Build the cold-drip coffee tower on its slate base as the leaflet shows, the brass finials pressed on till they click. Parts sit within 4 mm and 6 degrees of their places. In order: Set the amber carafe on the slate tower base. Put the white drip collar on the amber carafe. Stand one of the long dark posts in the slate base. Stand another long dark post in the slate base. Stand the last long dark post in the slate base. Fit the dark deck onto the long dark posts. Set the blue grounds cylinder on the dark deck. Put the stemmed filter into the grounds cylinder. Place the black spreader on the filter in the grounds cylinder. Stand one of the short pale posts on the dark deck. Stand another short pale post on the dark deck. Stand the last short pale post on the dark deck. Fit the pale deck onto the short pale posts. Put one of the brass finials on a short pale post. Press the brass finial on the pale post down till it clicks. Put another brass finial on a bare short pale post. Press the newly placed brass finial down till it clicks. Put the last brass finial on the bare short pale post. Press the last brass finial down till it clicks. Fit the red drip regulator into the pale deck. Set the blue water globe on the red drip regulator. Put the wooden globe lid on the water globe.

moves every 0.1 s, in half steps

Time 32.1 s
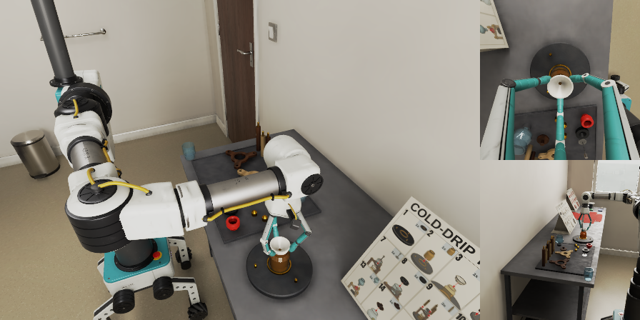C535 R521658374499600500405500531044t500473699i524514699m474515699e441580335

hold
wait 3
Rt500510498i486492496m514491496
Rt500502499i497498499m503498499
Rt500499500i501500500m499500500
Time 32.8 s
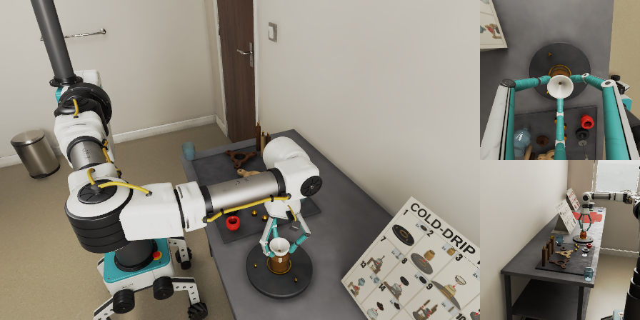C535 R521658374500600500405500531046t500472699i525515699m473516699e441580335

Rt500499500i501501500m499501500
Rt500498500i501501500m499501500
Rt500498500i502501500m498501500
Rt500494500i505503500m495503500
Rt500494500i505503500m496502500
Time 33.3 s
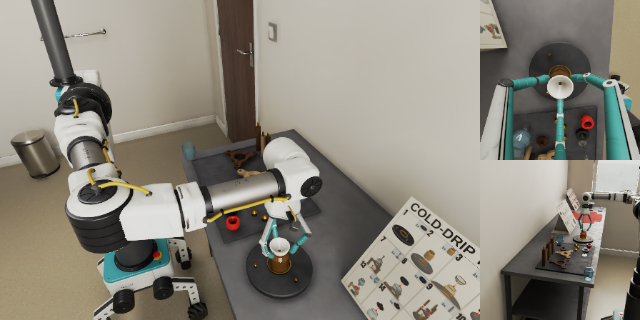C535 R521659374499600500405500531051t500469699i527516699m471517699e441580335

hold
hold
R499492502t500496501i503502501m497501501
R499480502
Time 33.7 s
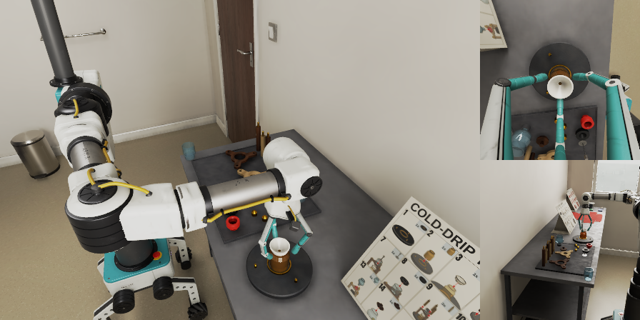C535 R521658374499600500405500531064t500461699i533519700m467519700e441580335

R499462507t500504500i496498500m503498500
R501440524t500511500i490494500m509495500
R501424548t500512500i489493500m511494500e525486513
R506424580500504500500t500501500i498499500m501499500e543480526
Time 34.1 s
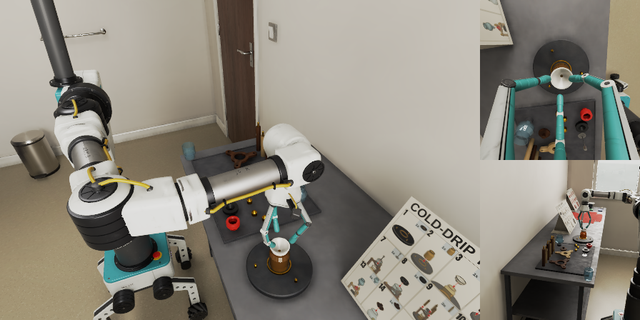C535 R522650378500600500405500531043t500472700i523514700m475514700e442579336

R508432609500506500500t500506499i492495498m508495498
R512446630500508500500t500504500i497498500m504498500
R512458638499510502500t500504499i494496498m506497499
R513466644500512500500t500499501i501501501m499501501
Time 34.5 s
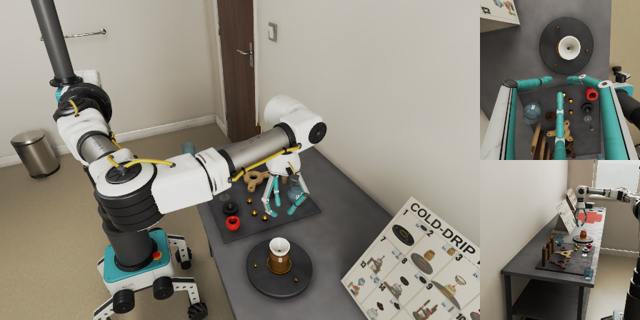C535 R524642397499600500406500535033t500476699i519511699m480512699e452576342

R512470645500512500500t500500501m500500501
R512472645500512500500i502501501m499500501
R513472646500512500500e575484578
R513472646500512500500e573482584
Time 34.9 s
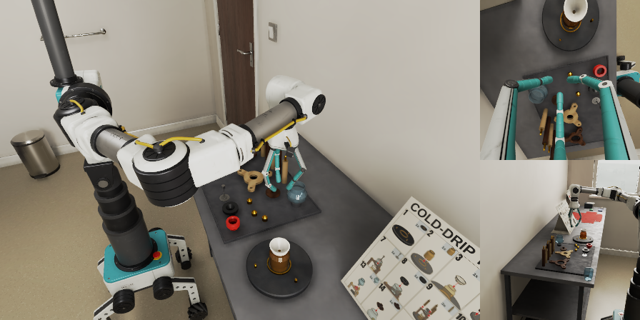C535 R526638419499600500409499541035t500476700i521512700m479512700e464574353

R513472646501512498500e571478590
R512472645501512498500
R510472647501510498500
R513474646501510498500
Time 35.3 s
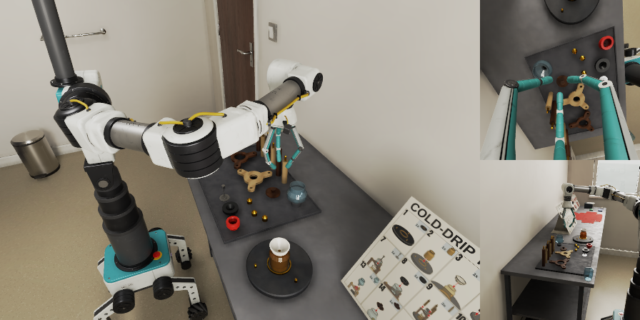C535 R528634441499600500411500546035t500476700i521512700m479512700e475570368

R513474646500510500500
R513474646500512500500
R512474645501512498500
R512480645500510497500
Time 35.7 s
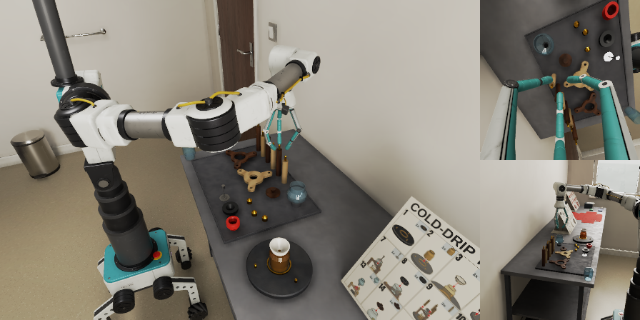C535 R531631464499600500414500552035t500476700i521512700m479512700e483568386

R509490635
R508512616501504498500
R506530586
R503540552501502498500
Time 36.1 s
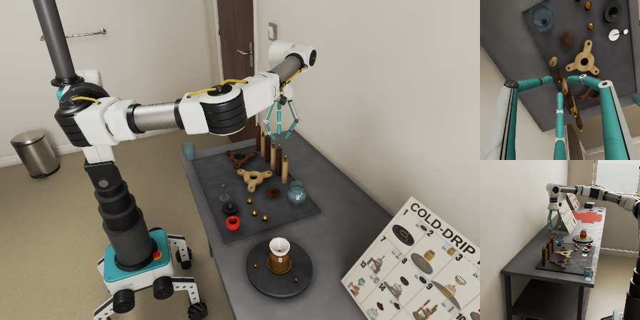C535 R532632480500600500416500554035t500476700i521512700m479512700e488568403

R499536526
R498528509
R497518503
hold
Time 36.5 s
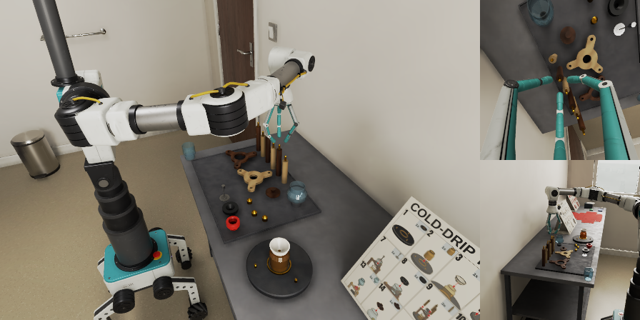C535 R533637483500600500416500554035t500476700i521512700m479512700e488570405

hold
hold
hold
R497514500
R497532500
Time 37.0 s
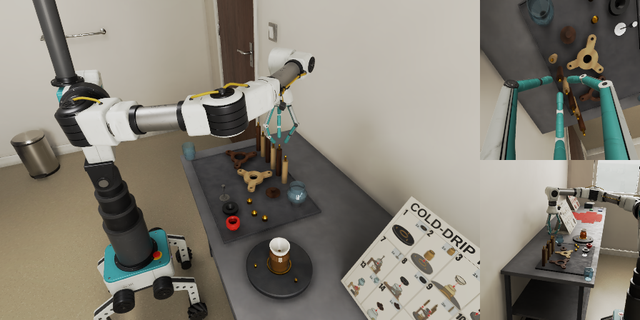C535 R533638483500600500416500554035t500476700i521512700m479512700e488571405

R497554500
R497566500e501526498
R496560502
R496548502
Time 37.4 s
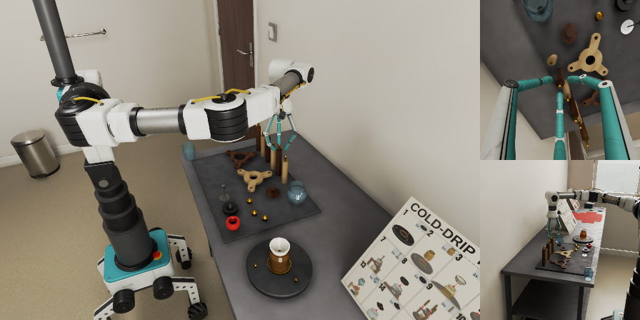C535 R533647483500600500416500554035t500476700i521512700m479512700e488574405

R496532502
R497520500
R499510502
hold
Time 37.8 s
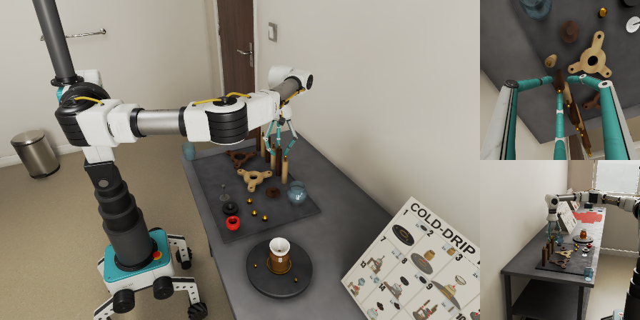C535 R532652483500600500416500554035t500476700i521512700m479512700e489576405

hold
Rt500504500i497498500m503498500
Rt500506500i495497500m505497500
Rt500506500m505497500
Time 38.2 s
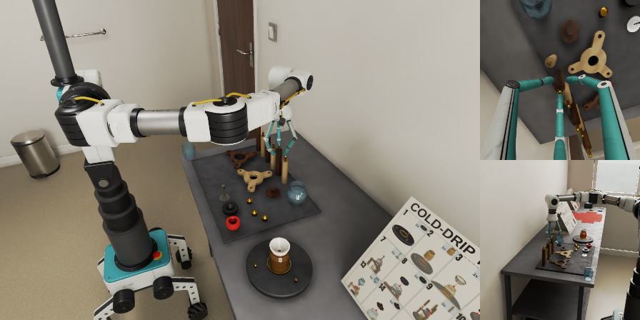C535 R533652483500600500416500554028t500479700i518510700m482510700e489576405

Rt500506500i495497500m505497500
Rt500506500i495497500m505497500
Rt500506500i495497500m505497500
Rt500505498i495497498m506497498
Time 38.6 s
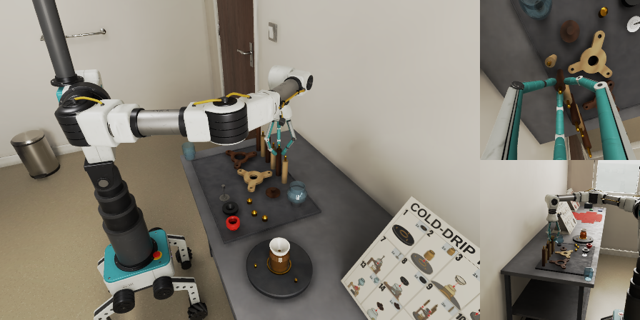C535 R533652483500600500416500554019t500485701i514508700m486508701e489576405

Rt500511495i486492494m514492494
R497498500t500517493i478488490m522487490
Rt500518493i476487489m523487489
hold
Rt500516494
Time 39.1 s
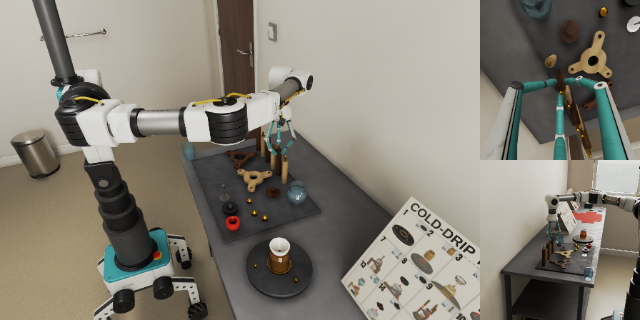C535 R532652483500600500416500554016t500487699i513508699m487507699e489576405

Ri477487490
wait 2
R497482500
R497464500
R497436500
R496412502
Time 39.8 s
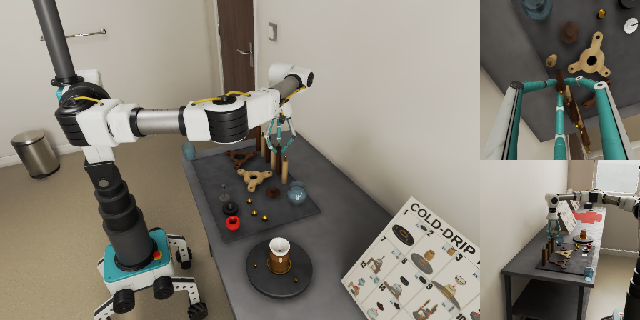C535 R532648483500600500416500554016t500487699i513508699m487507699e488574405

R497386503
R497368500
R496358489
R495358472
